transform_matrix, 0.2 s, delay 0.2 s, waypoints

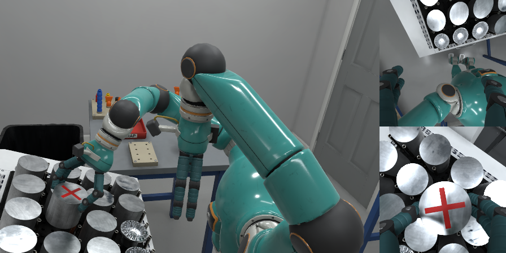R 531 135 1085, 44 37 -82, 82 -54 19, 73, tips 0 -42 145, 12 47 147, -12 48 147. L 263 264 1245, 0 0 -100, 0 -100 0, 126, tips 0 75 145, 12 -74 147, -12 -74 147. Base. Camera 276 811 1630, -1 -90 -43, -99 -5 12
right matrix: 0.371 0.819 0.438 0.531 0.755 -0.541 0.371 0.135 0.541 0.193 -0.819 1.085; gripper: 0.073; thumb: 0.000 -0.042 0.145; index: 0.012 0.047 0.147; middle: -0.012 0.048 0.147
left matrix: 1.000 0.000 0.000 0.263 0.000 -1.000 0.001 0.264 0.000 -0.001 -1.000 1.245; gripper: 0.126; thumb: 0.000 0.075 0.145; index: 0.012 -0.074 0.147; middle: -0.012 -0.074 0.147
base: 0.000 0.000 0.000

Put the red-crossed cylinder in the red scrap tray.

right matrix: 0.378 0.818 0.434 0.519 0.746 -0.547 0.380 0.115 0.548 0.180 -0.817 1.131; gripper: 0.059; thumb: 0.000 -0.006 0.135; index: 0.012 0.016 0.142; middle: -0.012 0.017 0.142
left matrix: 1.000 0.002 0.001 0.262 0.002 -1.000 -0.001 0.264 0.001 0.001 -1.000 1.245
